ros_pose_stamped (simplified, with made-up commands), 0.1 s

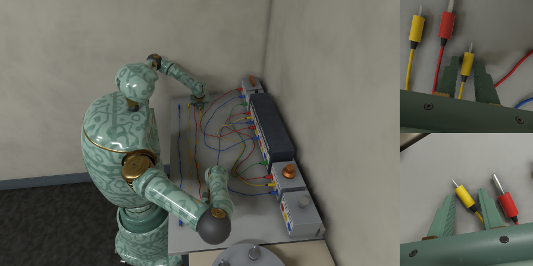R 327 -316 15, -16 -36 -92, -91 41 0, 33. L 443 446 15, 6 38 -92, 99 -15 0, 22. Base. Camera 216 -813 989, 12 72 -68, 97 -23 -7
right_pose: {position: {x: 0.3266, y: -0.3157, z: 0.0150}, orientation: {x: 0.532, y: -0.823, z: 0.107, w: 0.168}}
right_gripper: {position: 0.0327}
left_pose: {position: {x: 0.4431, y: 0.4457, z: 0.0150}, orientation: {x: -0.744, y: -0.638, z: -0.149, w: 0.130}}
left_gripper: {position: 0.0224}
base: {forward: 0.0000, left: 0.0000, turn_left: 0.000}

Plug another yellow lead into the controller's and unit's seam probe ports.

right_pose: {position: {x: 0.3263, y: -0.3158, z: 0.0145}, orientation: {x: 0.533, y: -0.823, z: 0.107, w: 0.167}}
right_gripper: {position: 0.0326}
left_pose: {position: {x: 0.4436, y: 0.4457, z: 0.0145}, orientation: {x: -0.745, y: -0.637, z: -0.150, w: 0.129}}
left_gripper: {position: 0.0225}
base: {forward: 0.0001, left: 0.0000, turn_left: -0.001}
